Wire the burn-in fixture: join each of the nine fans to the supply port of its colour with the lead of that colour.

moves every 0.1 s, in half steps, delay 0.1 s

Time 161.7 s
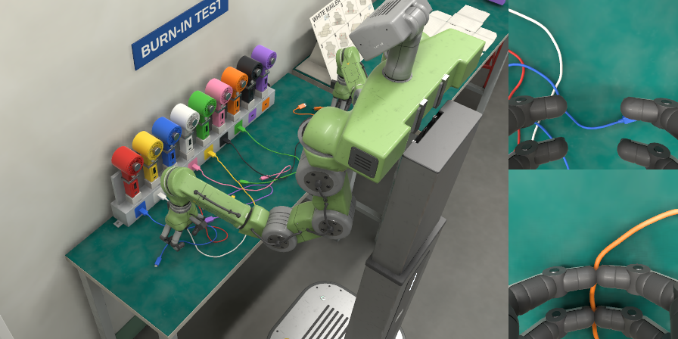C547 R600887689503600498454500411000t518495630i518509631m482508631r482493631e606813614 L462860511500600500439500421038t518527631i518473631m482473630r482527630e532822492

R500498498t500480501i500517501m500520500r500479500
R500494498m500513500r500487500
R500492498i500505500m500506500
R500478498
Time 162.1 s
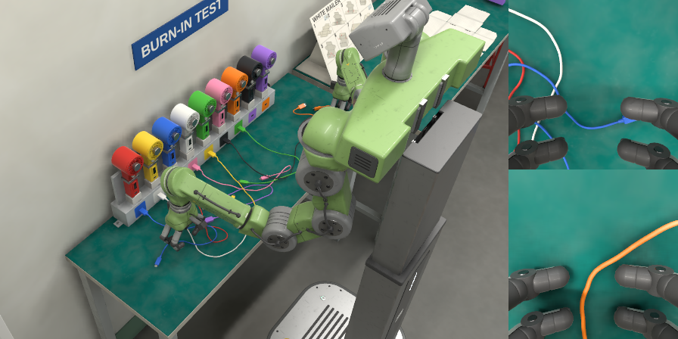C547 R600887689503600498454500411035t518474631i518525631m482525631r482474631e606813614 L461860511500600500439500421038t518527631i518473631m482473630r482527630e532822492

R502464498
R502450498
R502442498
R500438498
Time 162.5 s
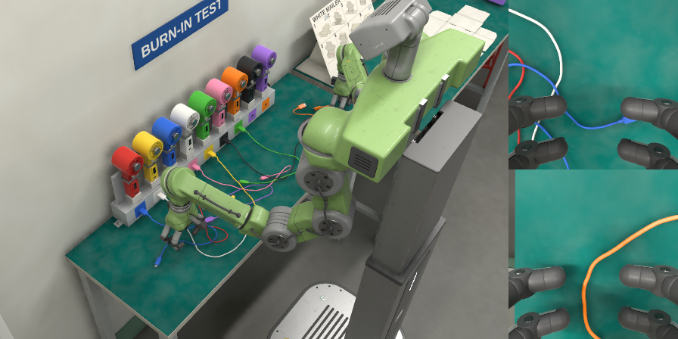C547 R600879689503600499454500411038t518473631i518527631m482527631r482473630e606810613 L462860511500600500439500421038t518527631i518473631m482473630r482527630e532822492

R500442498
R500462498
R502486498500502500500
hold
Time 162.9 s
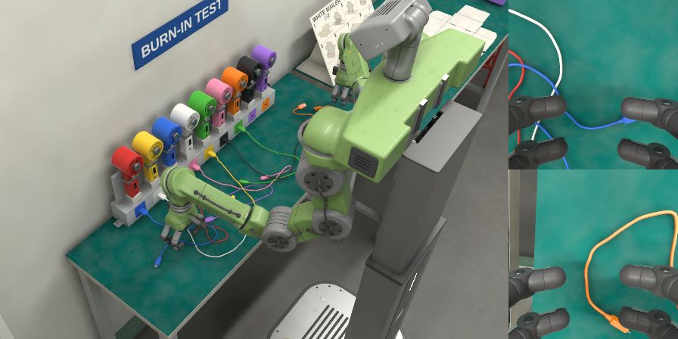C547 R600870689503600499454500411038t518473631i518527631m482527631r482473630e606808613 L461860511500600500439500421038t518527631i518473631m482473630r482527630e532822492

hold
R474494493500502500500
R451490489500512500500
R445492488500538498500e478492500 Le498502500
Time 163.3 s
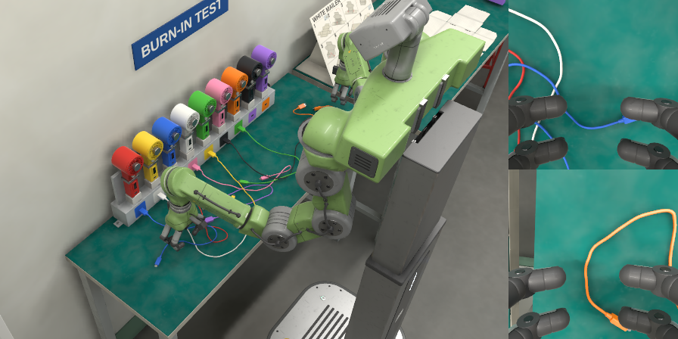C547 R596869688503600499452500412038t518473631i518527631m482527631r482473630e604808612 L462860511500600500439500421038t518527631i518473631m482473630r482527630e532822492

R451496489500564500500
R458498492500576500500
R464498493500578500500
R466498494500580500500
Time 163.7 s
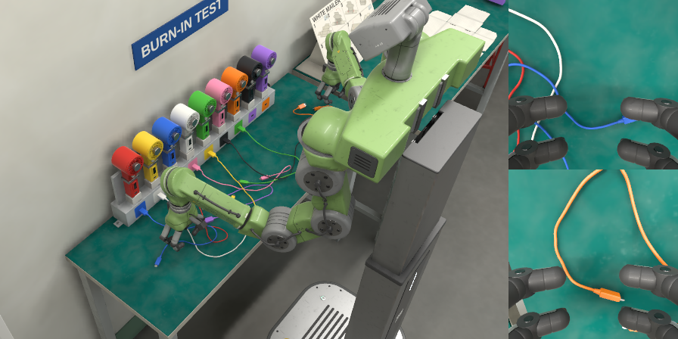C547 R587869687503600497422500437038t518473631i518527631m482527631r482473630e602808613 L461860511500600500439500421038t518527631i518473631m482473630r482527630e532822492

R468500494500580502500
R469500496500580502500
R469500496502580500500
R467500498502580500500
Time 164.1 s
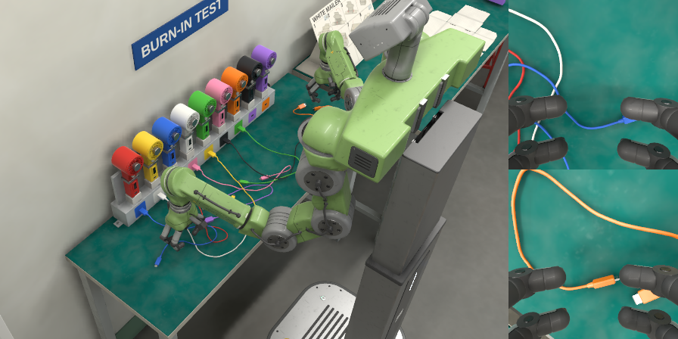C547 R579869686500600497400500498038t518473631i518527631m482527631r482473630e598810614 L462860511500600500439500421038t518527631i518473631m482473630r482527630e532822492

R467502498500580500500
R465502501500580502500
R464504501500578502500
R456506505500574500500
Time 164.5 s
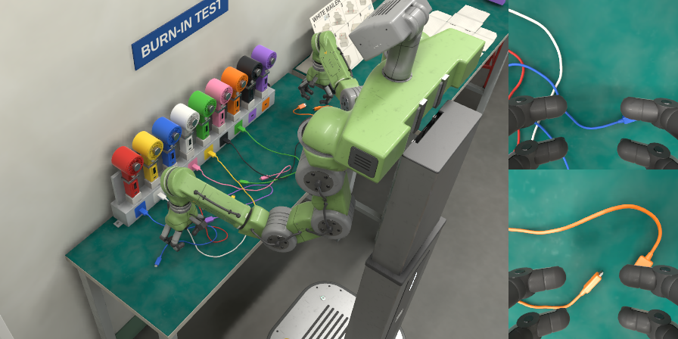C547 R572870686499600497412500547038t518473631i518527631m482527631r482473630e596811615 L461860511500600500439500421038t518527631i518473631m482473630r482527630e532822492

R445508509502566500500
R435512513502540500500
R438512514500514502500
R461506510500502502500
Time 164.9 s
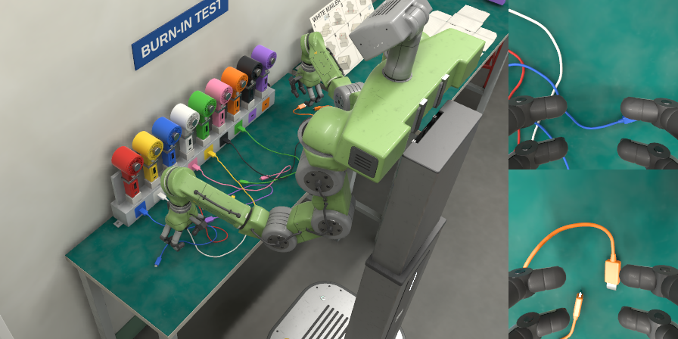C547 R559872689498600498442501581038t518473631i518527631m482527631r482473630e589809620 L461860511500600500439500421038t518527631i518473631m482473630r482527630e532822492

hold
R502498498
hold
hold
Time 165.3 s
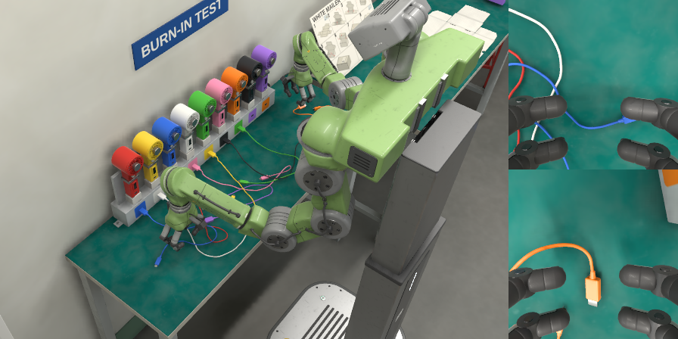C547 R556873690497600498442500581038t518473631i518527631m482527631r482473630e588808620 L461860511500600500439500421038t518527631i518473631m482473630r482527630e532822492

hold
R502508498505500505500t500507500i500494500m500494500r500505500
R505518495512500510500t500512500i500489500m500489500r500511500
R508528490519500515500t500502499i500498499m500499499r500501499
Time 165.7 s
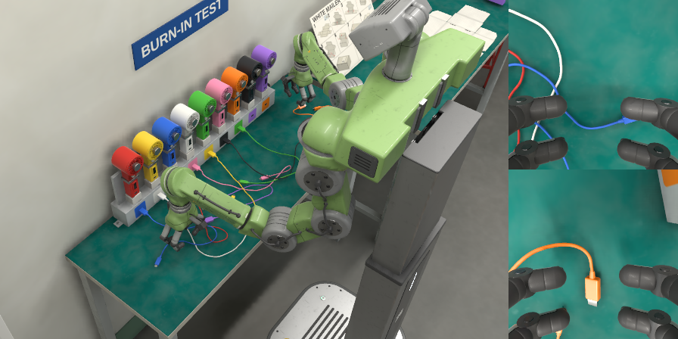C547 R556874690495600500442497581032t518477631i518524631m482525631r482475630e590812617 L461860511500600500439500421038t518527631i518473631m482473630r482527630e532822492

R510530488522498518500t500502498i500496498m500496498r500504498
R508528488515498515500t500499500i500496500m500496500r500503500
R505524493i500496501m500496501r500504501
R502524498502500502500t500503501i500496501m500496501r500503501
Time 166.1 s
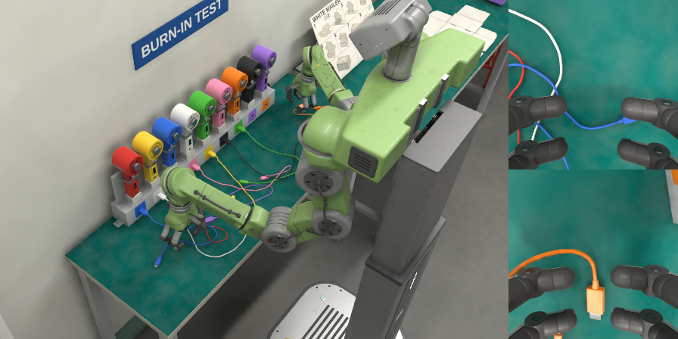C547 R557880689485598512442482580023t518480630i518519630m482520630r482480629e594819609 L462860511500600500439500421038t518527631i518473631m482473630r482527630e532822492

R500524500t500504500m500497500r500504500
R500520498t500504500i500498500r500503500
R502512498t500501498i500495498m500496498r500504498
R500508500t500504497i500490495m500491496r500508496
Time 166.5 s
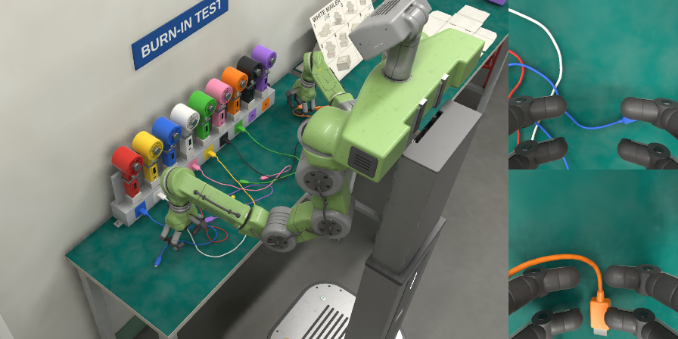C547 R557885689485598512442481579016t518484631i518516631m482516630r482484630e595820609 L461860511500600500439500421038t518527631i518473631m482473630r482527630e532822492

R497508505t500506496i500488493m500488494r500511494
R495508507498500498500i500490496m500490496r500509496
R495504507493500495500t500495503i500510504m500510504r500492504
R495502505483500487500
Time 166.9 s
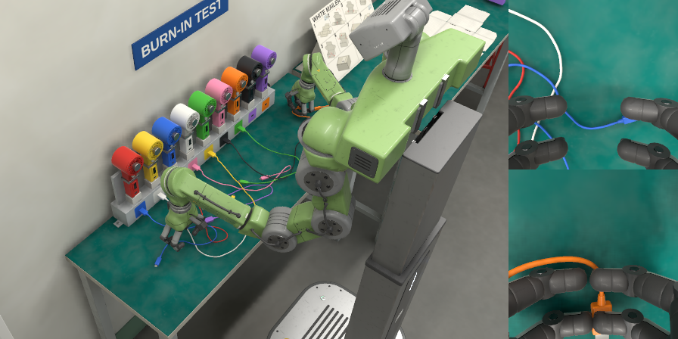C547 R557887690485598512442482580000t518489627i518504625m482506625r482492626e594819611 L462860511500600500439500421038t518527631i518473631m482473630r482527630e532822492

R496502503474498481500t500496503i500510504m500512506r500493504
R500504500478498484500t500496501i500507502m500514506r500494502
Rm500513505r500496500
R503510493m500513506
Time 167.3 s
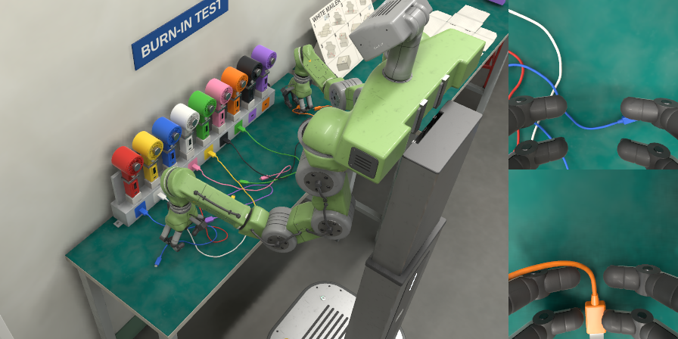C547 R556887691495600499441498580017t518483631i518516630m482514627r482484631e588809622 L461860511500600500439500421038t518527631i518473631m482473630r482527630e532822492

R504506497t500501500i500499500m500501502r500501500
R504504497i500499500m500499502
Rt500505500i500497500m500499501r500502501
Rt500505500i500495500m500495500r500505500
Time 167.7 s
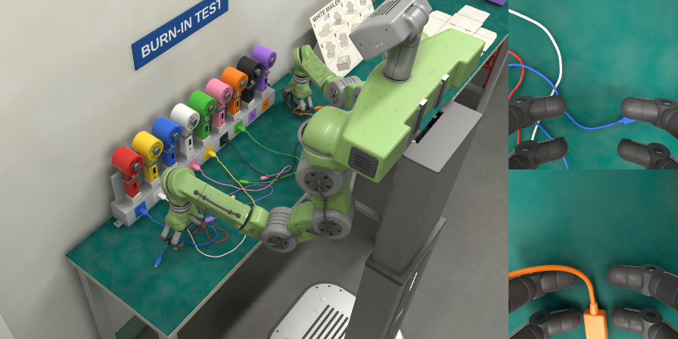C547 R556888690496600498440499580019t518482631i518518631m482521631r482482631e587809622 L462860511500600500439500421038t518527631i518473631m482473630r482527630e532822492

Ri500495500m500495500r500505500
Rt500503500i500495500m500495500r500505500
Rt500503500i500495500m500495500r500505500
Ri500495500m500500501r500500501
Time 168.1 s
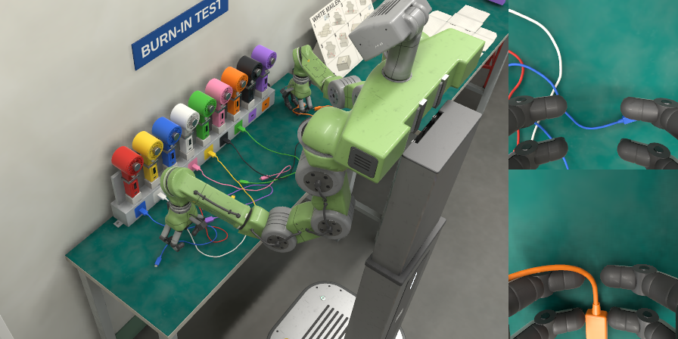C547 R556888691496600498440500580010t518487631i518513631m482518630r482486630e587808622 L461860511500600500439500421038t518527631i518473631m482473630r482527630e532822492

Rt500503500i500495500r500499500
Rt500503500i500495500r500499500
Rt500504499i500494499
Rt500504499i500494499
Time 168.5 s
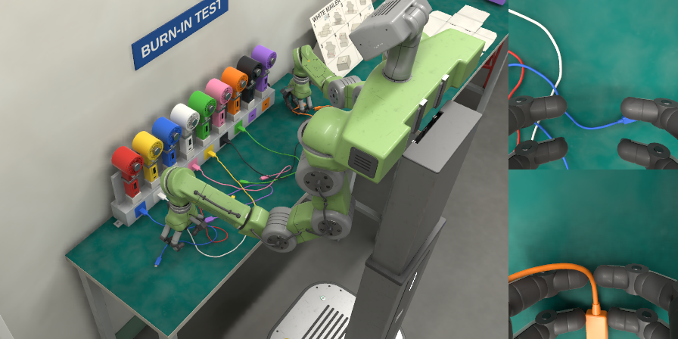C547 R556888691496600498440500580002t518490631i518508631m482518630r482486630e587808622 L461860511500600500439500421038t518527631i518473631m482473630r482527630e532822492

Rt500504499i500494499
Rt500501498i500496497m500498499r500502499
Rt500504496i500492494m500493497r500507497
Rt500507495i500488492m500489495r500511495
Rt500508495i500487492m500488495r500511495
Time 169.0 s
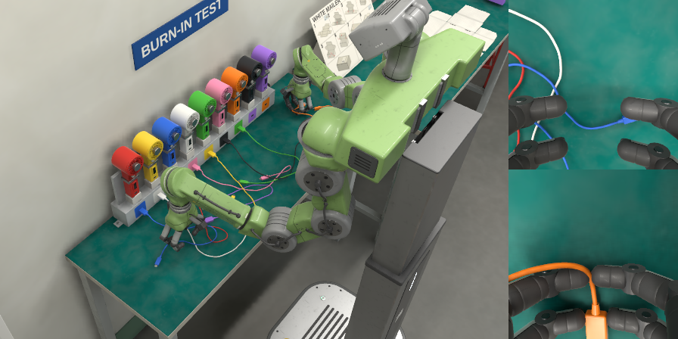C547 R556888691496600498440500580000t518491630i518506631m482517629r482487629e588809622 L461860511500600500439500421038t518527631i518473631m482473630r482527630e532822492

R502502498
R502504498i500488493
hold
R503504495m500490496
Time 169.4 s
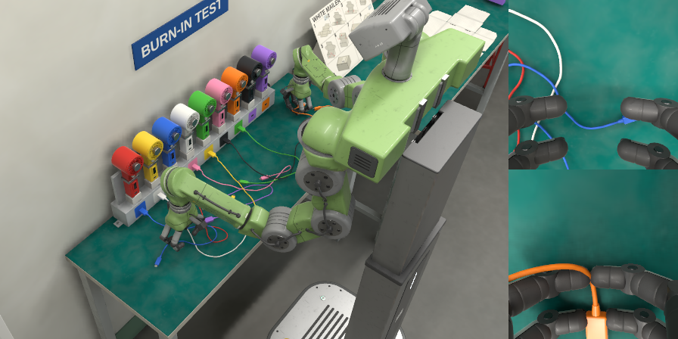C547 R556888691496600498441500580000t518491630i518506630m482516629r482488629e587808623 L461860511500600500439500421038t518527631i518473631m482473630r482527630e532822492

hold
hold
R503498495
R505488495
R514468489498498500500
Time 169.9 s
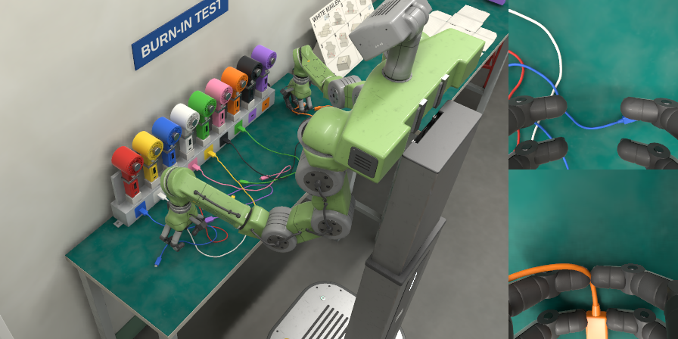C547 R556888691496600498440500580000t518491630i518506630m482516629r482488629e587809622 L461860511500600500439500421038t518527631i518473631m482473630r482527630e532822492

R523448483500490500500
R528440474504464497500
R527440470507436495500
R522446465507422493500
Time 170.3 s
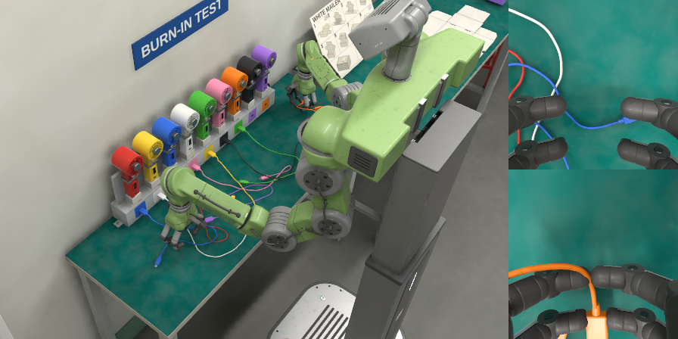C547 R560879688497600498432499573000t518491630i518506630m482516630r482488629e591812617 L461860511500600500439500421038t518527631i518473631m482473630r482527630e532822492

R517456462509418492500
R508468458509418494500
R501478453509418496500
R492490451510418498500
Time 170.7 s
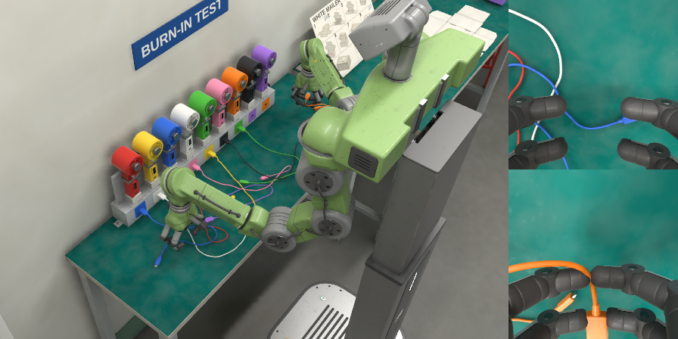C547 R563870679501600506401500517000t518491630i518506630m482516630r482488629e594817603 L461860511500600500439500421038t518527631i518473631m482473630r482527630e532822492

R486502452510416500500
R479512455509418502500
R472522463509418502500
R465534478509420504500
